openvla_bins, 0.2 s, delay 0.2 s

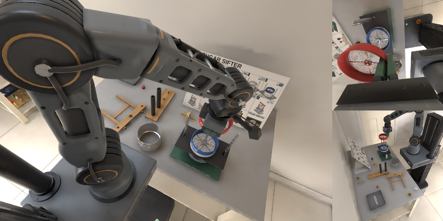R 141 60 537, -3 59 81, -47 70 -53, 5. Base. Camera 741, 5 -62 -78

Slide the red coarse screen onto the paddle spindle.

128 130 131 128 128 128 1 128 128 128
